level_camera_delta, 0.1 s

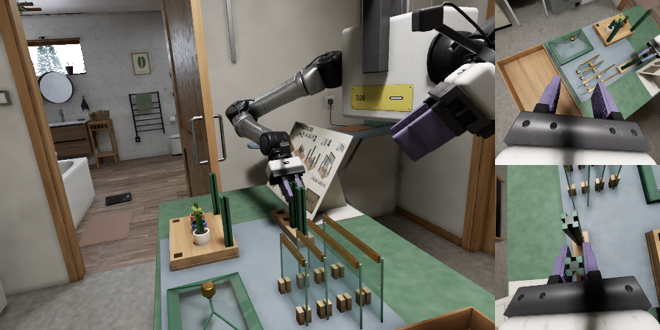R 100 311 791, 20 71 -68, -96 0 -28, 20. L 197 88 383, -71 64 29, 38 1 92, 53. Camera 450, -2 26 96, 100 9 0

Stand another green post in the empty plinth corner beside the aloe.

R500493500500500500481 L500500500500500500500
